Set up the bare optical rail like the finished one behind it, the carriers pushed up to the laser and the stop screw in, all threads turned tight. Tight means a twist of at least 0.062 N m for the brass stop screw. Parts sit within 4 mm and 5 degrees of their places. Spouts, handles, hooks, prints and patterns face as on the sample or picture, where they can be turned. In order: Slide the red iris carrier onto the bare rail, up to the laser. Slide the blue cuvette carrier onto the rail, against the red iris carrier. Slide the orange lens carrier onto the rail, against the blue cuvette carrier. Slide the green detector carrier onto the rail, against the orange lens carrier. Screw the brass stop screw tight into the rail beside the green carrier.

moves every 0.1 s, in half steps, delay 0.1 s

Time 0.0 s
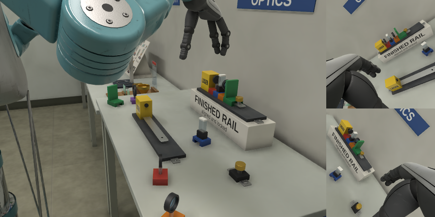C521 R522530414500600500579500561096t515488623i521606624m504606625e480513337 L450530479500600500421500439096t515512623i521394624m504394625e381534471

hold
B501504502
B505513508
B510526516
B515538523
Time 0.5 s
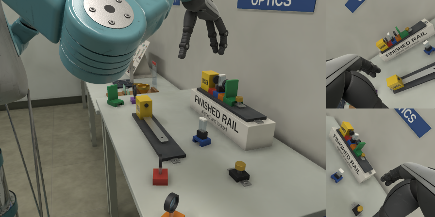C521 R521530419500600500578500562096t515488623i521606624m504606625e480513341 L448530482500600500422500438096t515512623i521394624m504394625e380534473

B519548528
B521555532
B521558534
B521557533
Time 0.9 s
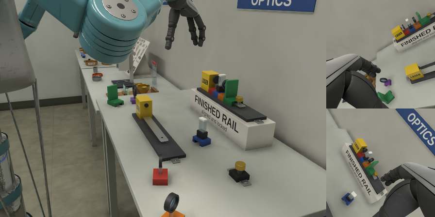C521 R512530454500600500572500569096t515488623i521606624m504606625e478513369 L433530511500600500427500431096t515512623i521394624m504394625e368534493

B520552531
B517545527
B513535522
B509524514
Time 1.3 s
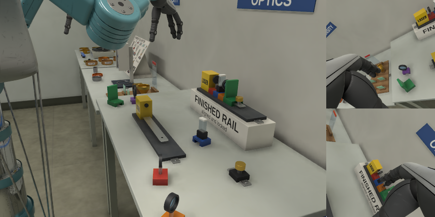C521 R500530488500600500566500575096t515488623i521606624m504606625e473513402 L416531538500600500434500425096t515512623i521394624m504394625e352534515

B504511506
hold
hold
hold
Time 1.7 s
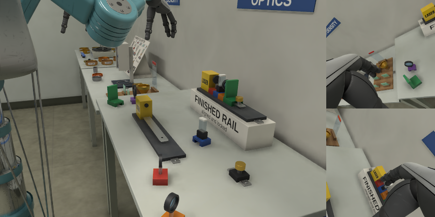C521 R497530494500600500565500576096t515488623i521606624m504606625e471513411 L412530542500600500435500424096t515512623i521394624m504394625e347534521

hold
hold
hold
hold
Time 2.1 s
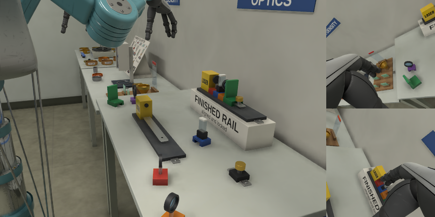C521 R497530494500600500565500576096t515488623i521606624m504606625e471513410 L412530542500600500435500424096t515512623i521394624m504394625e347534520

hold
hold
hold
R500502500 L500502500
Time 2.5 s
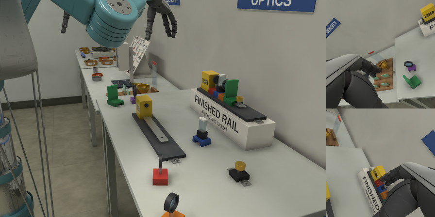C521 R497530494500600500565500576096t515488623i521606624m504606625e471513410 L412530542500600500435500424096t515512623i521394624m504394625e347534521

R500512500e500512500 L500512500e500512500
R500528500e501528502 L500528500e503528501
R500542500e501542502 L500542500e503542501
R500552500e500548500 L500550500e498548501
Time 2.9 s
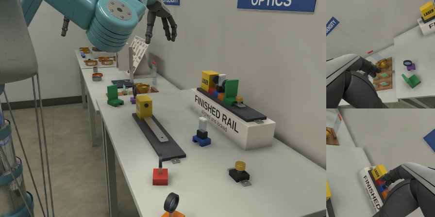C521 R497534494500600500565500576096t515488623i521606624m504606625e471515410 L412535542500600500435500424096t515512623i521394624m504394625e347537521

R500556500e499550498 L500556500e495550498
R500550500e500546500 L500552500e499548498
R502542499e503544501 L500544500e505546496
R502542499e503544501 L502542499e508546489
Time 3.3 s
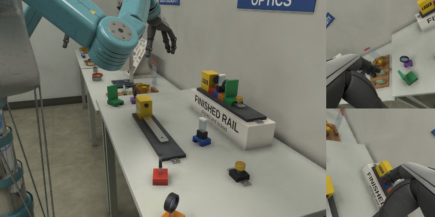C521 R497545494500600500565500576096t515488623i521606624m504606625e471526410 L412546542500600500435500424096t515512623i521394624m504394625e346548520

R500544500e503544501 L500542500e509548487
R500546500e503544501 L500544500e508548485
R500542500e504544500 L500542500e509546487
R500538500e505542502 L500538500e512546488
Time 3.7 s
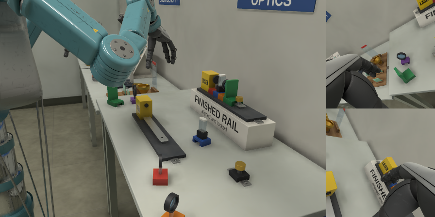C521 R497554494500600500565500576096t515488623i521606624m504606625e472535410 L412555542500600500435500424096t515512623i521394624m504394625e347558518

R500530500e509540505 L500530500e517542494
R500516500e506526504 L500516500e514528498
L500504500
hold
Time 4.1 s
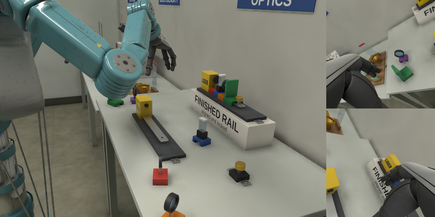C521 R497559494500600500565500576096t515488623i521606624m504606625e473543411 L413560542500600500435500424096t515512623i521394624m504394625e350566516

hold
hold
R499502498 L499502503
R498500483500496500500t500506501i500494501m500494500 L493498512
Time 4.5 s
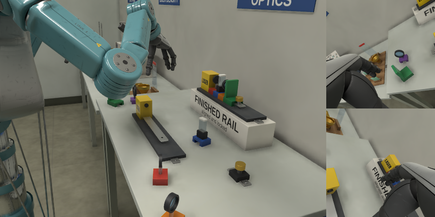C521 R497559494500600500565500576096t515488623i521606624m504606625e473543411 L412560542500600500435500424096t515512623i521394624m504394625e350566516

R501500464500490500500t500511501i500489501m500489500 L486496527
R500502436500484500500t500512503i500492502m500494500 L474490548e496498511
R502502412500478500500t500502500i500499500m500499500 L466486567e496498515
R501500395500474500500t500501500i500499500m500497500e468456382 L458484580e498494523
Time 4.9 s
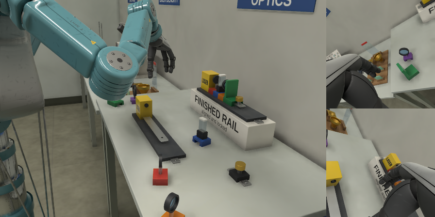C521 R497559484500600500558500581084t515498625i521597626m504598625e472540401 L408558550500600500435500424096t515512623i521394624m504394625e349566518

R499500392498472501500t500512501i500492501m500494500e453466394 L455484586e499492529
R499500392498472501500t500499500i500500499m500498500e439490414 L455486582e501490530
R502500388498472501500t500505500i500497500m500498500e429512434 L461486572e499490531
R503502386498472501500t501517500i500489501m500494500 L473490551
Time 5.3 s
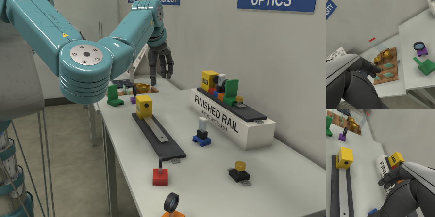C521 R497559462501600500540499592077t515502626i521593626m504595625e463534379 L399555567500600499435500424096t515512623i521394624m504394625e349565523

R503504386498472501500t500498500i500499500m500499500 L483494530
R502514388498472501500t500493499i500504499m500501500 L494498514
R500528394498472501500 L498500505
R500554407499476503500i500504499m500502500
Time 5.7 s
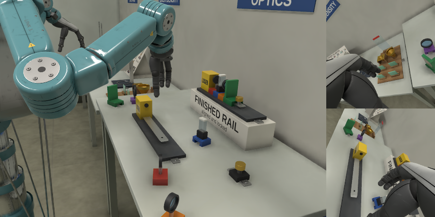C521 R498560439501600501521499598076t515502626i521593626m504594625e449538370 L396554573500600500435500424096t515512623i521394624m504394625e349563528

R500578420499480503500
R500594436498486501500
R500600449498488501500
R499596456498488501500
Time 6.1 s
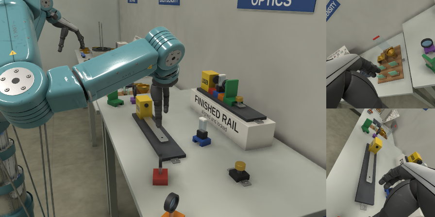C521 R498577423500600501507499600081t515499625i521595625m504595625e439542368 L396554573500600500435500424096t515512623i521394624m504394625e348563528

R500586462498490501500
R500564471497494499500
R500540482499496498500
R501518493
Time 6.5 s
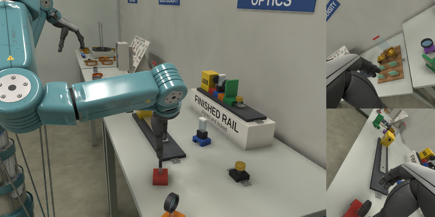C521 R498593416500600500501500600081t515499625i521595625m504595625e435545369 L396554573500600500435500424096t515512623i521394624m504394625e348563528

hold
R500500500
hold
R500502500t500501500i500497500m500497500
R498512501t500504500i500494500m500495500
R498526501
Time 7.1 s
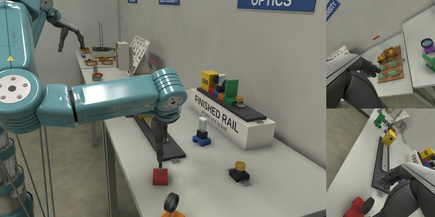C521 R498594415500600500500500600081t515499625i521594625m504594625e435546369 L396554573500600500435500424096t515512623i521394624m504394625e349563528

R498548501t500503500i500494500m500495500
R498564501t500503500i500494500m500495500
R498568501t500503500i500494500m500495500
R500560500t500503500i500495500m500495500
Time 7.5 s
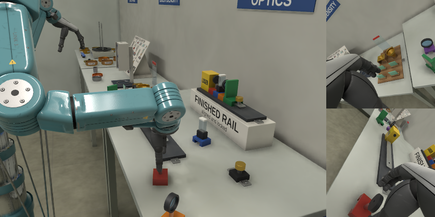C521 R498603415500600500501500600070t515503625i521587625m504588625e434548371 L396554573500600500435500424096t515512623i521394624m504394625e348563528

R500544500t500503500i500495500m500495500
R500528500t500503500i500495500m500495500
R498514501t500503500i500495500m500495500
R500504500t500503500i500495500m500495500
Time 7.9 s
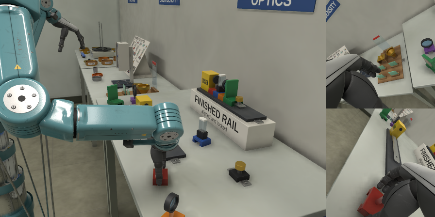C521 R498613415500600500500500600060t515506625i521580625m504582625e434551374 L396554573500600500435500424096t515512623i521394624m504394625e349563528

Rt500504500i500495500m500495500
Ri500495500m500495500
Rt500504500i500495500m500495500
Rt500499500i500500501m500495500
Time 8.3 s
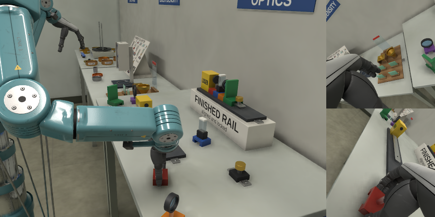C521 R498614415500600500501500600051t515510625i521575625m504576625e434551374 L396554573500600500435500424096t515512623i521394624m504394625e349563528

Ri500501500m500495500
Rt500505499i500497499m500499499
Rt500515499i500491498m500498499
Rt501523497i500487497m500496498
